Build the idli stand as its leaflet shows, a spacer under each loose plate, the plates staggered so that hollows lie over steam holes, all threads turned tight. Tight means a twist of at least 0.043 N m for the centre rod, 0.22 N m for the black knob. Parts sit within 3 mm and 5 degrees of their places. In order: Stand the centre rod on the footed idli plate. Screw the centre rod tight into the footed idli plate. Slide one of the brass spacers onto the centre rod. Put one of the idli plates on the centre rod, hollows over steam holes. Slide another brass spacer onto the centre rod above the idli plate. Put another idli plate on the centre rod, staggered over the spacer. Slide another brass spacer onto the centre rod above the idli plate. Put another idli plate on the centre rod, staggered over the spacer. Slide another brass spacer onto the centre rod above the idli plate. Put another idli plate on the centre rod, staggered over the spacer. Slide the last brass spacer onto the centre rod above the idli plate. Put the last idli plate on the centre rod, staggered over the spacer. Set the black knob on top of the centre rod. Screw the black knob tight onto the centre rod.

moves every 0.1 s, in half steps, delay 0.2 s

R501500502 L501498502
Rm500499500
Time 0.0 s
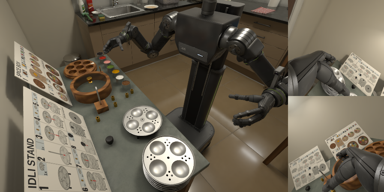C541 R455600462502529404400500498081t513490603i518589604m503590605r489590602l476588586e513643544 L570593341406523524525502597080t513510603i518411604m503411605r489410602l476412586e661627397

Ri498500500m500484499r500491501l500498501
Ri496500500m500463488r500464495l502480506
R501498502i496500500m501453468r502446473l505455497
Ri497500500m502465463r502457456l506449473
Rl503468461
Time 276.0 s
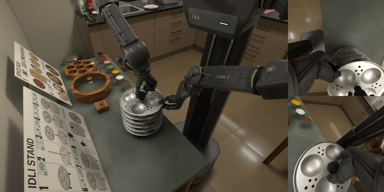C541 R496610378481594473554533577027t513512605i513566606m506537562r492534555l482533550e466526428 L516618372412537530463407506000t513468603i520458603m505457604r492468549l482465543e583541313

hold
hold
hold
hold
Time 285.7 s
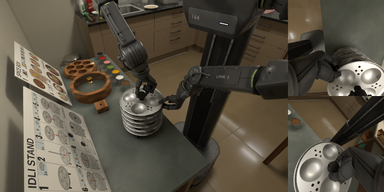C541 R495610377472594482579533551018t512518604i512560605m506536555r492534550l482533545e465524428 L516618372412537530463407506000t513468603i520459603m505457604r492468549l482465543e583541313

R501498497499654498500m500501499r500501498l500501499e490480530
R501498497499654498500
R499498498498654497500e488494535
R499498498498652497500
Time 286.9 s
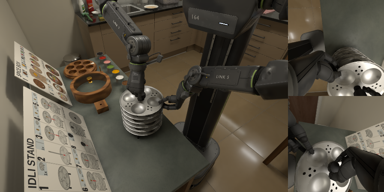C541 R495610377513594531465534412018t511519604i512561605m506537553r492534548l482534544e461526442 L516618372412537530463407506000t513468603i520459603m505457604r492468549l482465543e583541313

R501498506499640503500e516476441
R501498506501620502500e520454432
R503498505501582502500
R502498503501546502500
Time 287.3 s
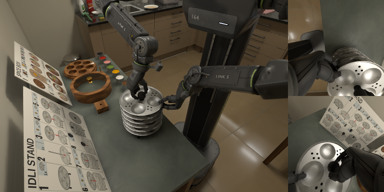C541 R495610377531594512413533464018t512519604i512561605m506537553r492534548l482534544e462528437 L516618372412537530463407506000t513468603i520458603m505457604r492468549l482465543e583541313

hold
hold
R504498502501502502500
hold
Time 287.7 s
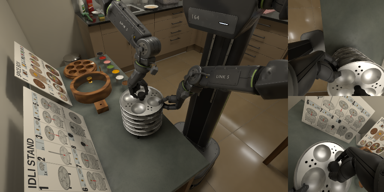C541 R495610377533594503406533490018t512519604i512561605m506537553r492534548l482534544e464523432 L516618372412537530463407506000t513468603i520458603m505457604r492468549l482465543e583541313

hold
R503498501
Rt503510498i502487498r500501500l500501499
Rt501503499i501496499l500501500
Rt500499500i500501500r500499500l500500501
Rt500499500i500501500r500499500l500499501
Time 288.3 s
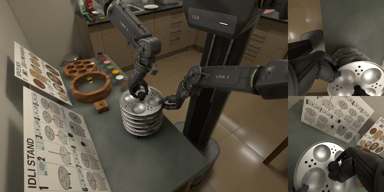C541 R495610378532595503406532490018t512519604i512562606m506537553r492535548l482535543e464523431 L516618372412537530463407506000t513468603i520458603m505457604r492468549l482465543e583541313

Rt500498500i500501500l500499500
Rt500498500i500502500
Rt500495500i500504500m500500501r500500501l500500501
Ri500503500m500499505l501499502
Ri500501500m500499506r500501504l501499504
Rm500499506r500500504l500500503
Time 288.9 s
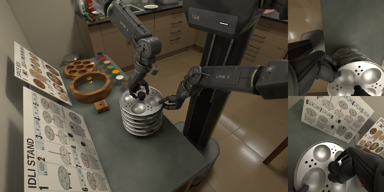C541 R495610377532595503406532490025t512514604i512566606m506537553r492534548l481534544e464523431 L516618372412537530463407506000t513468603i520459603m505457604r492468549l482465543e583541313

R501498502500496500500m500500505l500500502
R503498501500472500500l500500501e500486500
R503498498500442500500r500500502l501499502
R504498495500404500500l500500501
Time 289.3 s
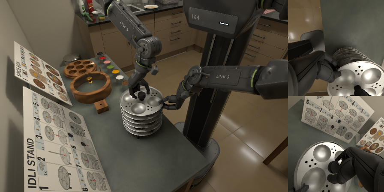C541 R495610377532595504406533489026t512512604i512567606m506536561r492534552l482533548e464523431 L516618372412537530463407506000t513468603i520459603m505457604r492468549l482465543e583541313

R505498497500376500500l500500502e490492530
R505498497498358501500r500500502e485498542
R506498499498352501500e488502538
R506498499497348499500e490506534
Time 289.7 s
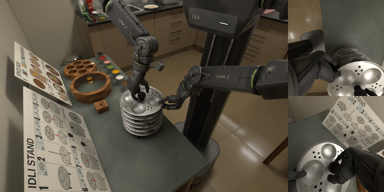C541 R495610377527594520424533444027t512512604i512567606m506536562r492534554l482533550e464520433 L516618372412537530463407506000t513468603i520458603m505457604r492468549l482465543e583541313

R507498500497348499500e491504528
R507498500497348499500e496504516
R508498502497348499500
R508498502497348499500
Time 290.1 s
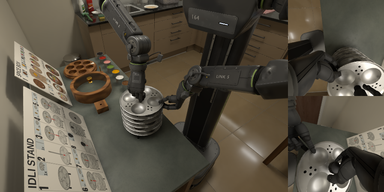C541 R495610377504594533490534406027t512512604i512567606m506536562r492534556l482533550e462521438 L516618372412537530463407506000t513468603i520458603m505457604r492468549l482465543e583541313

R508498502497346499500
R507498503497346499500
R506498506497346499500
R506498506499346498500
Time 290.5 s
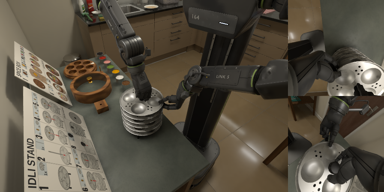C541 R495610377478594525563534430027t512512604i512567606m506536562r492534556l482533550e462520437 L516618372412537530463407506000t513468603i520458603m505457604r492468549l482465543e583541313

R504498507499346498500e510526470
R502498508499346498500e513520464
R502500508500346500500e516510457
R500498507500346500500e519498454
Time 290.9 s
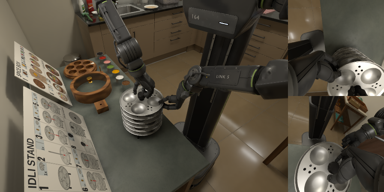C541 R495610377467594500594533500027t512512604i512567606m506536562r492534556l482533550e463524434 L516618372412537530463407506000t513468603i520458603m505457604r492468549l482465543e583541313

R497498507500348500500e518488456
R497498507500360500500
R498498504501378502500e514486466
R499500503501416502500
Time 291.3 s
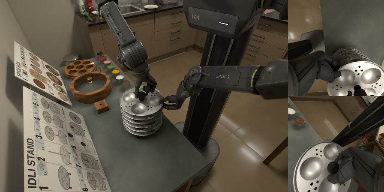C541 R495610378479595475564533570027t512512604i512567606m506536562r492534556l482533550e465524428 L516618372412537530463407506000t513468603i520459603m505457604r492468549l482465543e583541313

R499500503
hold
hold
hold
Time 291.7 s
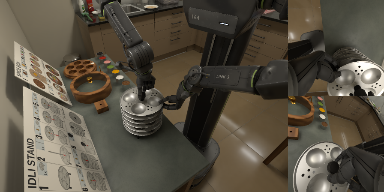C541 R495610378491595469527532591027t512512604i512567606m506536562r492534556l482533550e467523424 L516618372412537530463407506000t513468603i520459603m505457604r492468549l482465543e583541313

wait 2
R499498503t500505500i500495500
hold
Ri500494500
Rt500504500i500493500
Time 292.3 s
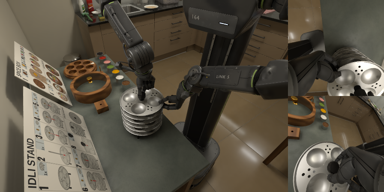C541 R495610378491595469526532591023t512514604i512564606m506536562r492534556l482533550e467523424 L516618372412537530463407506000t513468603i520459603m505457604r492468549l482465543e583541313

Rt501500500i501497499
Rt501506499i501492498r500500499l500500499
Rt501512498i502487497m500500497r500500497l501500498
R501498502498506501500t501515497i502485497
R504498502498528501500i502485496l501500498
R504498502498558501500t501515497i502484496m500500497r499500498l501500498
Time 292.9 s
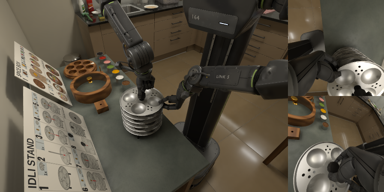C541 R495610378491595469526532591018t512517604i512560605m506536560r492534554l482533549e467523424 L516618372412537530463407506000t513468603i520459603m505457604r492468549l482465543e583541313

R504498500500594500500r499500498e491510520
R505498497500624500500m500500497r500500498l500500498e488504526
R505498497499642498500
R505498497499650498500t503515496m500500497r500500498l500500498e484496535
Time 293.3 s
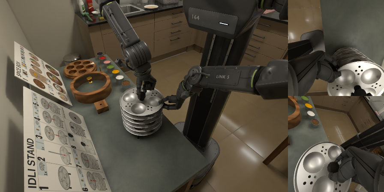C541 R495610378481594473554533577018t511518604i513560605m506536557r491534551l483533547e466523426 L516618372412537530463407506000t513468603i520459603m505457604r492468549l482465543e583541313

R504498495499652498500
R501498495499652498500
R501498495499654498500t504515497m500501499r500501498l500501499e490480530
R500498496499654498500e489484532
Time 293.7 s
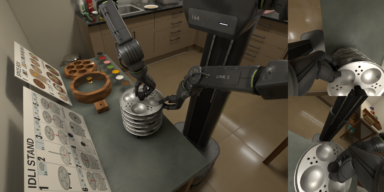C541 R495610377467594495593533514018t511518604i512560605m506536554r492534549l482533545e464523431 L516618372412537530463407506000t513468603i520459603m505457604r492468549l482465543e583541313

R498498497499654498500e491490528
R496498498499654498500
R497498499497652499500
R498498501497652499500t502514497m500501499r500501499l500501499
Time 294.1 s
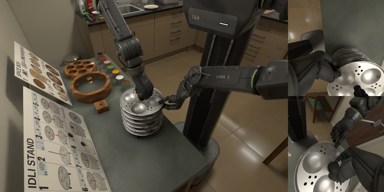C541 R495610377475594522572533440018t512518604i512561605m506537553r492535548l482534544e462521436 L516618372412537530463407506000t513468603i520459603m505457604r492468549l482465543e583541313

R497498502498652501500
R497498502498654501500
R495498503498654501500
R496498505498656501500e503536493
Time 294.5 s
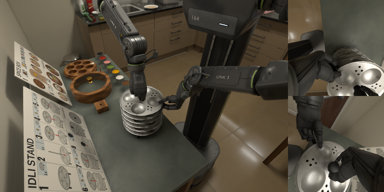C541 R495610377499594533504533406018t512519604i512561605m506538552r492535547l482535543e461522440 L516618372412537530463407506000t513468603i520459603m505457604r492468549l482465543e583542313

R497500507498654501500e507526480
R498500508500652500500e512500458
R500500507501640502500e516476441
R500498507501620502500e518462438
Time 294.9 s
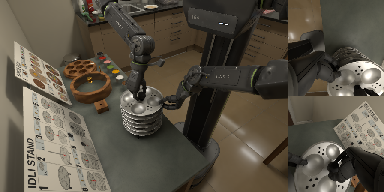C541 R495610377524594522432533434018t512518604i512561605m506538552r492535547l482535543e461528441 L516618372412537530463407506000t513468603i520458603m505457604r492468549l482465543e583541313

R501498506501582502500
R503498505501546502500
hold
hold
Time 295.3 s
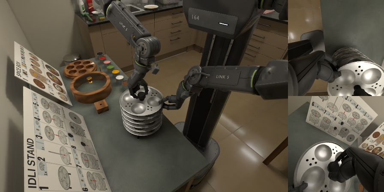C541 R494610377532595504407533485018t512518604i512561605m506538552r492535547l482535543e463524433 L516618372412537530463407506000t513468603i520459603m505457604r492468549l482465543e583541313

hold
hold
Rt502510498i502488498
Rt501504499i501496499
Rt500499500i500501500
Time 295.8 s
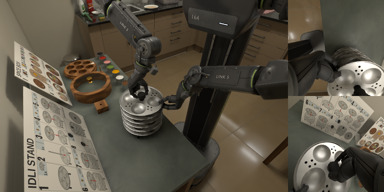C541 R495610378532595503406532490019t513518604i513562605m506538552r492535547l482535543e464524431 L516618372412537530463407506000t513468603i520458603m505457604r492468549l482465543e583541313

hold
Rt500498500i500501500
Rt500497500i500501500
Rt500495500i500504500m500499502r500500501l500500501
Rm500499505r500498503l501498502
Ri500502500m500498506r500499505l500499504
Rm500499506l500499503
R501500502500496500500m499500505r500500502
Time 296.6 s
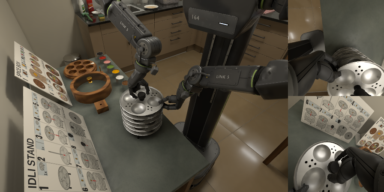C541 R495610377532595503406532490026t512513604i513566606m506537554r492535548l482534544e464524431 L516618372412537530463407506000t513468603i520458603m505457604r492468549l482465543e583541313

R502500499500472500500r500500502l500500501e500490500
R503500498500442500500l500500501
R504498495500404500500m500500501l500500501e496474512
R505498497500376500500r500500502l501500503e490482527
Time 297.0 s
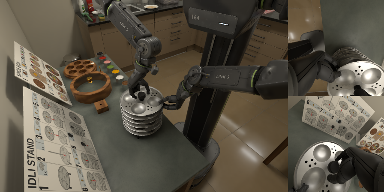C541 R495610377532595504406533487027t512512604i513567605m505537561r492534552l482533547e464523431 L516618372412537530463407506000t513468603i520459603m505457604r492468549l482465543e583541313

R505498497500358500500e487488536
R506498499497352499500e487502540
R506498499497348499500e488504538
R507498500497348499500e492504526 Le502500499
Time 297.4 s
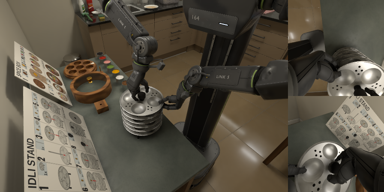C541 R495610377525594522430533437027t512512604i513567605m505537562r492534555l482533550e463520434 L516618372412537530463407506000t513468603i520459603m505457604r492468549l482465543e583542313

R507498500497348499500e497502514
R507498500497348499500e499506503 Le498500501
R507498500497348499500
R508498502497348499500
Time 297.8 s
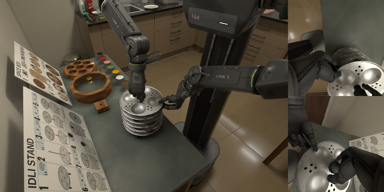C541 R495610378500594534500534406027t512512604i513567605m505537562r492534555l483533550e462521439 L516618372412537530463407506000t513468603i520458603m505457604r492468549l482465543e583541313

R508498505497346499500
R506498506497346499500
R507498508498346497500
R504498507499346498500e511518468
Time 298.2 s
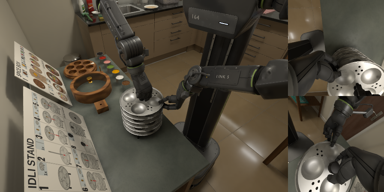C541 R495610377475594523569534437027t512512604i513567605m505537562r492534555l483533550e462522437 L516618372412537530463407506000t513468603i520459603m505457604r492468549l482465543e583541313

R502498508499346498500e514514461
R500498507499346498500e516504457
R500498507500346500500e520496451
R500500507500348500500
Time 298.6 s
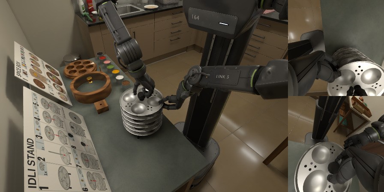C541 R495610378467594497594533509027t512512604i513567605m505537562r492534555l483533550e463525433 L516618372412537530463407506000t513468603i520458603m505457604r492468549l482465543e583541313

R497500507500360500500e517488462
R496498505500378500500
R498498504501416502500
R500498504501454502500
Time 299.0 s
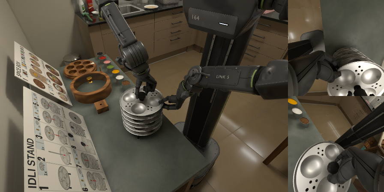C541 R495610378481595474557532575027t512512604i513567605m505537562r492534555l483533550e466525427 L516618372412537530463407506000t513468603i520459603m505457604r492468549l482465543e583541313

hold
R501500502
R501500502
hold
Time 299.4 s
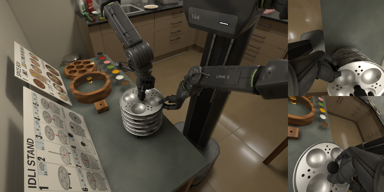C541 R495610378491595469527532591027t512512604i513567605m505537562r492534555l483533550e467523425 L516618372412537530463407506000t513468603i520459603m505457604r492468549l482465543e583541313

hold
Rt500503500i500497500
R501500502498500501500t500505500i500495500
Ri500495500
Rt500504500i500494500
Rt500504500i500494500
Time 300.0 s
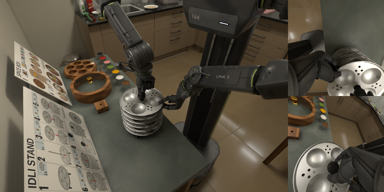C541 R495610378491595469526532591024t512514604i513564606m505537562r492534555l483533550e467523425 L516618372412537530463407506000t513468603i520459603m505457604r492468549l482465543e583541313

Rt500501500i500497500
R501498502t501507499i501492498m500500499r500500499l500500499
R501498502500504500500t501513497i502487496m500500497r500500497l500500498
R503498501500528500500t501515497i502485496
R503498501500558500500t501516496i502484496m500500497l500500498e495502510
R504498500500596500500t501515497m500500497r500500498l500500498
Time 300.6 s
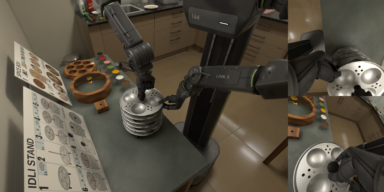C541 R495610378491595469526533591019t513517604i513560605m505537561r492534554l482533549e467523425 L516618372412537530463407506000t513468603i520459603m505457604r492468549l482465543e583541313

R506498499500624500500t503515497r500500498
R506498499500642500500m500500497r500500498l500500498e486506532
R505498497500648500500
R504498495499652498500m500500498r499500498l500501498e485492537
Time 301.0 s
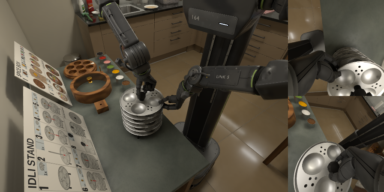C541 R495610378479594475561533572018t511518604i513560605m505537557r492534551l482533547e466524427 L516618372412537530463407506000t513468603i520459603m505457604r492468549l482465543e583541313

R504498495499652498500m500500498r499500498
R501498495499654498500e490478530
R500498496499654498500t504514497m500501498r500501499l500501498
R498496497499654498500e488490535
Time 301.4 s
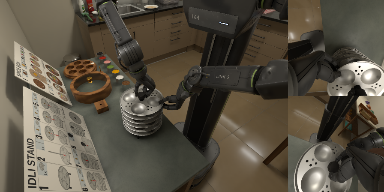C541 R495610377467594499594533504018t511518604i513560605m505537554r492534549l482534545e464524432 L516618372412537530463407506000t513468603i520459603m505457604r492468549l482465543e583541313

R498496497497654499500
R497496499497654499500
R497498499497652499500r500501499
R497498502497652499500
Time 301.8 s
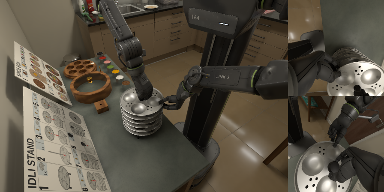C541 R495610377477594525566534433018t512518604i513561605m505538553r492535548l482535543e462521437 L516618372412537530463407506000t513468603i520459603m505457604r492468549l482465543e583541313

R497498502497654499500
R495496503498654501500e500538507
R496498505498654501500e505534490
R498498504499654503500e508522474
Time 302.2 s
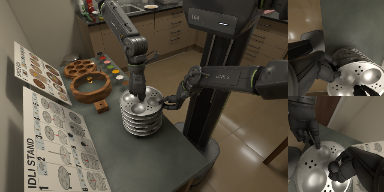C541 R495611377503594534494534406018t512519604i513561605m505538553r492536547l482535543e461525441 L516618372412537530463407506000t513468603i520459603m505457604r492468549l482465543e583541313

R499498505499652503500e513500455
R501498506499640503500e516476441
R501498506499620503500e520452432
R500496504501582502500
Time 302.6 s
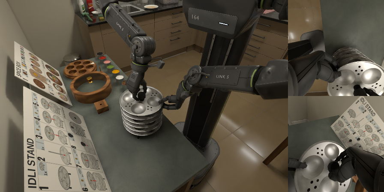C541 R495611377527594521426534442018t512519604i513561605m505538553r492536547l482535543e462529439 L516618372412537530463407506000t513468603i520458603m505457604r492468549l482465543e583541313

R502496503501546502500
R501496502
hold
R501498502501502502500
